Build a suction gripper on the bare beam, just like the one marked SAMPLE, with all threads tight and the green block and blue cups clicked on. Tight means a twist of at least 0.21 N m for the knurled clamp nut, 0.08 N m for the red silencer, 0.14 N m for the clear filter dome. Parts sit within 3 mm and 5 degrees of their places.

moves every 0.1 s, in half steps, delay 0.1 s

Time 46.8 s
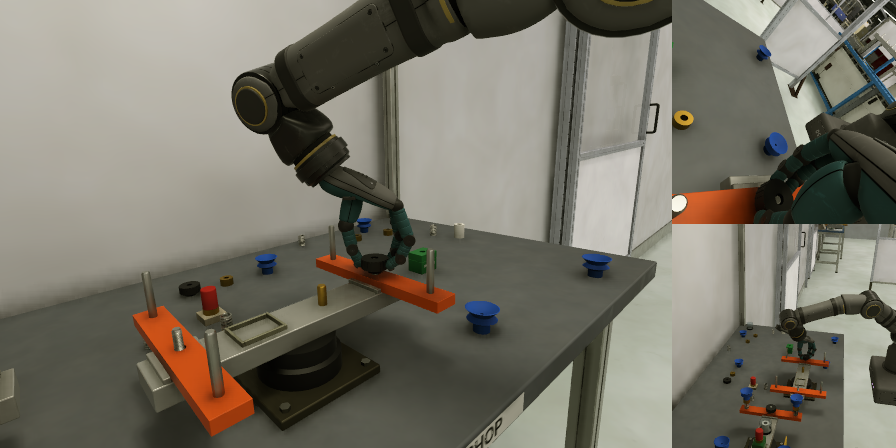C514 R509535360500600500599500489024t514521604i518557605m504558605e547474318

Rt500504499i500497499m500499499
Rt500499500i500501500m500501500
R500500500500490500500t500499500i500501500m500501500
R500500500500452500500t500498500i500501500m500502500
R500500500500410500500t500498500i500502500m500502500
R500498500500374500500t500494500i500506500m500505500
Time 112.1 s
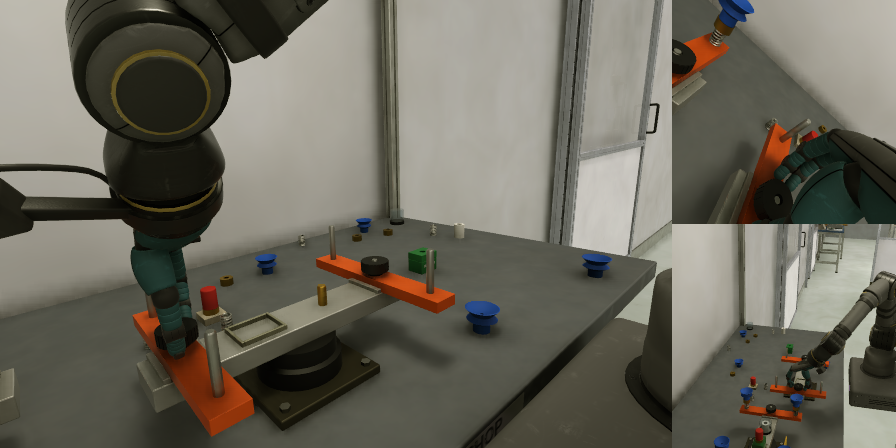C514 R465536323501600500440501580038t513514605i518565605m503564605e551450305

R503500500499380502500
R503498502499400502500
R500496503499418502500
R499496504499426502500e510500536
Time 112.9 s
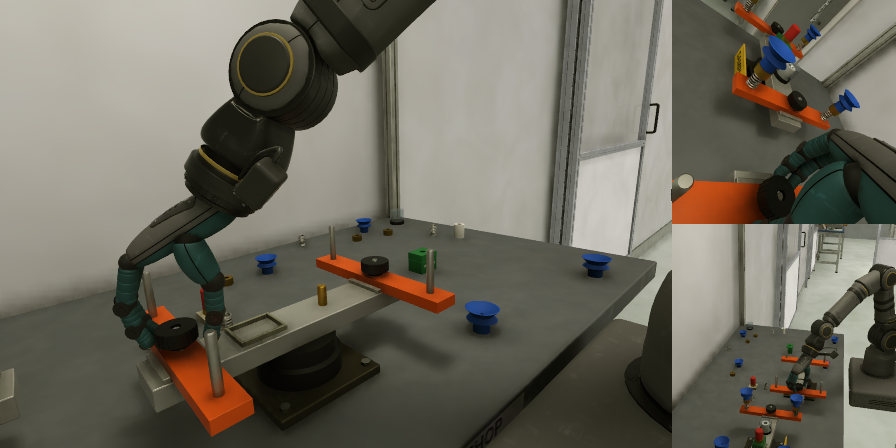C514 R466536323502600501400502491038t513514605i518565605m503564605e557448317

R499496502498402503500e468516559
R499498502497380500500
R500496503497364500500
R502498504497356500500
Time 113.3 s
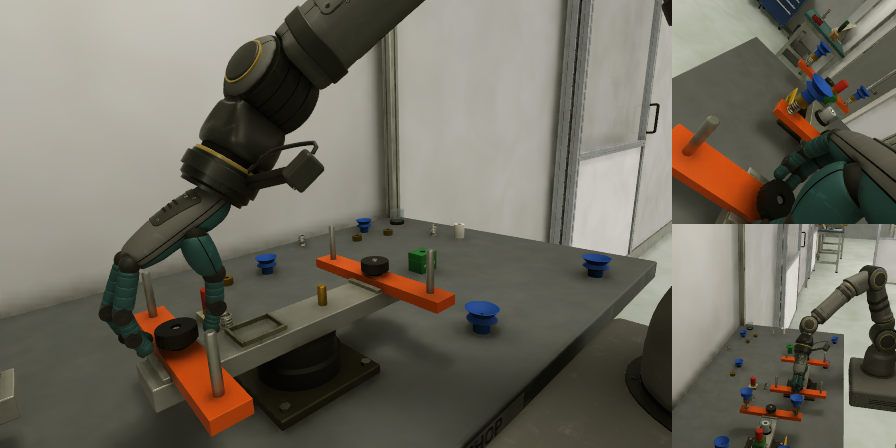C514 R465535322501600501424501436038t513514605i518565605m503564605e551452327

R503498505497354500500
R504500508500356500500
R502502507500376500500
R502502507500404500500
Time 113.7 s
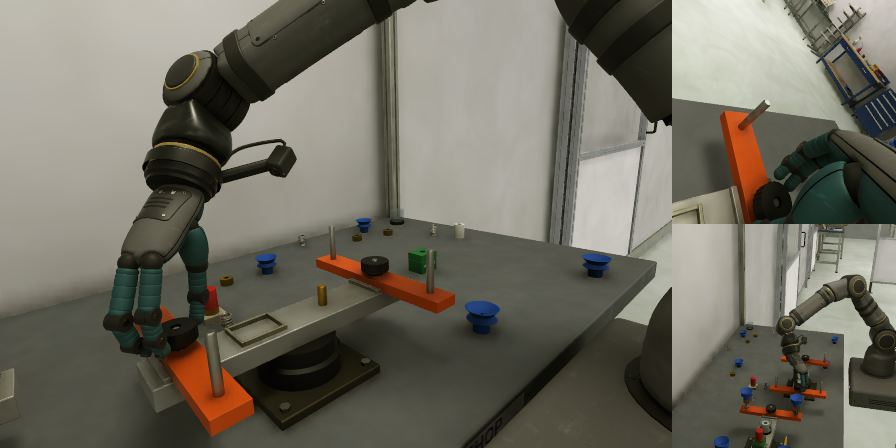C514 R465535323499600500492500400038t513514605i518565605m503564605e538463338

R502502504501442498500
R502500504501470498500
hold
hold
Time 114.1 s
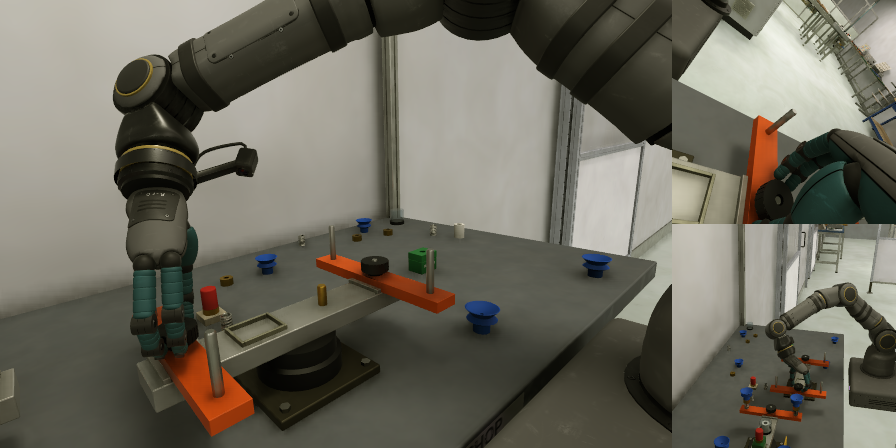C514 R465535323500600500518500402038t513514605i518565605m503564605e532468339

hold
Rt500503500i500498500m500498500
Rt500506500i500495500m500495500
hold
Rt500505500i500496500m500495500
Rt500504500i500496500m500495500
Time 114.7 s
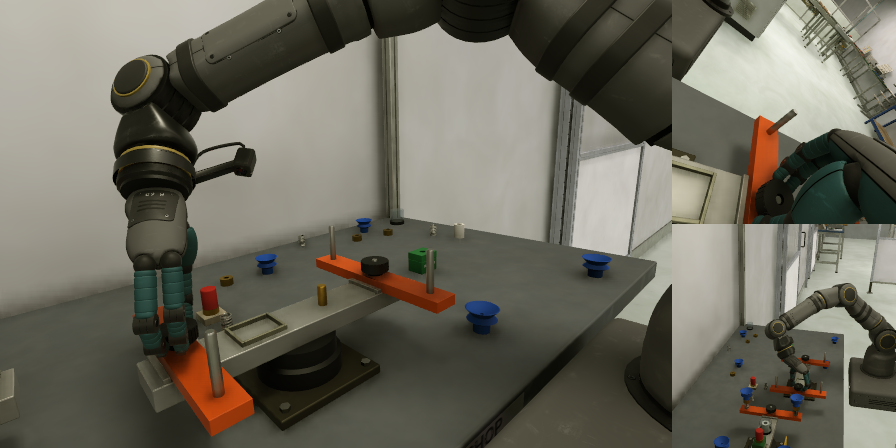C514 R465535323500600501519500402028t513519605i518560605m503560605e532468339

R502498501500502500500t500499500i500496500m501500500
R502500501500506500500t500504499i500498500m500499500
R502500501500516500500t501510498i499496499m500497499
R502500501500552500500t501513497i499495498
R501498498500592500500t501511497
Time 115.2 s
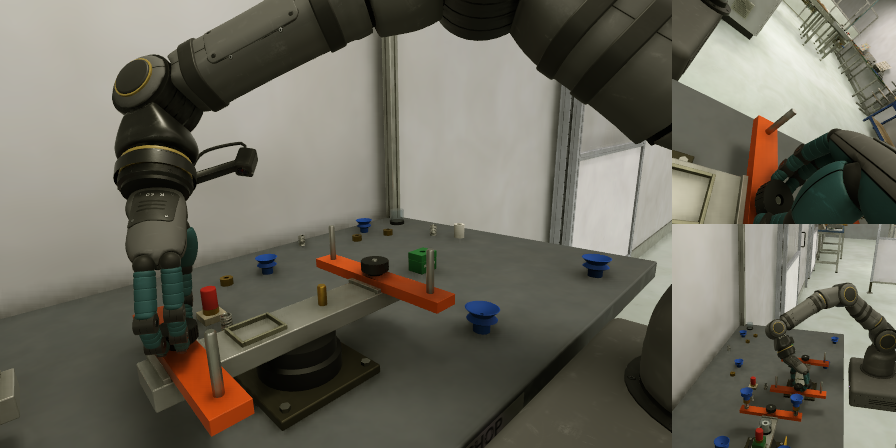C514 R465535323500600501514501401026t512520604i518558605m503559605e534466339

R501498498500626500500t501512497i500493498m500495498
R501498498499640502500i500493499
R500498500499644502500t502513497i500492499
R500498500500642500500t502515496
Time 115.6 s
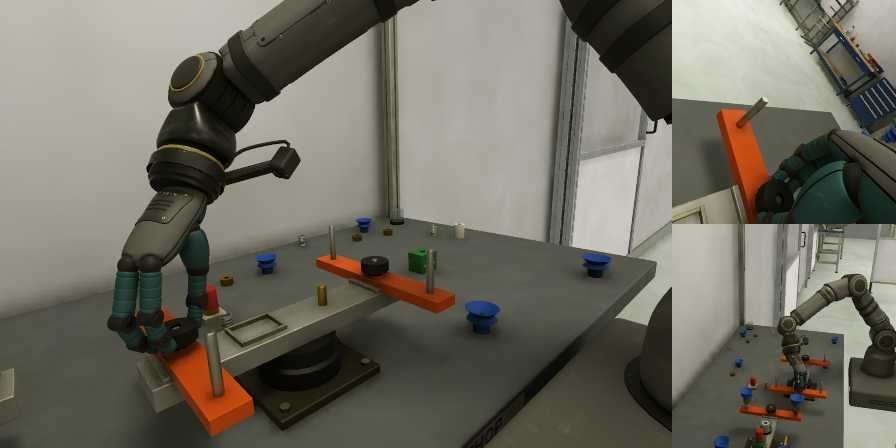C514 R465536323500600500450501414025t512520604i518557605m503558605e547455332

R500498500500634500500t503517496i499491498m501494499
R502500501500626500500
R500500503502612501500
R499500502502594501500i499490497e522488441
